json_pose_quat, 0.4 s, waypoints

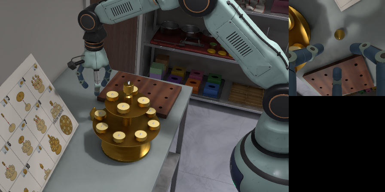R 540 -191 145, -2 1 -100, 26 -97 -1, 53, tips 0 -34 146, 30 17 146, -30 18 147. Base. Camera 394 942 901, -2 -82 -57, -100 -2 6
{"arm": {"position": [0.540, -0.191, 0.145], "rotation": [0.005, -0.991, -0.130, 0.008], "gripper": 0.053, "thumb": [0.000, -0.034, 0.146], "index": [0.030, 0.017, 0.146], "middle": [-0.030, 0.018, 0.147]}, "base": [0.000, 0.000, 0.000]}

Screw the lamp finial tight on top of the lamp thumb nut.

{"arm": {"position": [0.545, -0.196, 0.073], "rotation": [0.001, -0.980, -0.198, 0.002], "thumb": [0.000, -0.035, 0.146]}}
